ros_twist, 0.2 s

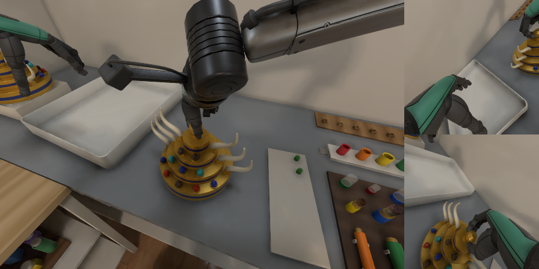R 462 -3 157, 1 1 -100, 100 5 1, 21, tips 7 29 123, 24 62 124, 7 68 124, -10 41 57, -22 41 51. L 561 304 223, 0 0 -100, -79 61 0, 96, tips 15 12 123, 21 -106 124, 4 -106 125, -13 -107 122, -28 -104 102. Base. Head -3 31. Camera 198 -3 406, 70 -5 -71, -5 -100 1

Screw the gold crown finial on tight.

right_twist: {linear: {x: -0.003, y: 0.014, z: 0.025}, angular: {x: 0.05, y: -0.05, z: 0.88}}
right_gripper: {position: 0.006}
right_thumb: {thumb_x: 0.009, thumb_y: 0.002, thumb_z: -0.001}
right_index: {index_x: 0.000, index_y: 0.000, index_z: 0.000}
right_middle: {middle_x: -0.004, middle_y: -0.006, middle_z: -0.005}
right_ring: {ring_x: -0.001, ring_y: 0.006, ring_z: -0.005}
right_little: {little_x: 0.000, little_y: 0.000, little_z: 0.000}
left_twist: {linear: {x: 0.000, y: 0.000, z: 0.000}, angular: {x: 0.00, y: 0.00, z: 0.00}}
left_gripper: {position: 0.096}
left_thumb: {thumb_x: 0.000, thumb_y: 0.000, thumb_z: 0.000}
left_index: {index_x: 0.000, index_y: 0.000, index_z: 0.000}
left_middle: {middle_x: 0.000, middle_y: 0.000, middle_z: 0.000}
left_ring: {ring_x: 0.000, ring_y: 0.000, ring_z: 0.000}
left_little: {little_x: 0.000, little_y: 0.000, little_z: 0.000}
cmd_vel: {linear: {x: 0.000, y: 0.000}, angular: {z: 0.00}}
head: {pan: 0.00, tilt: 0.00}
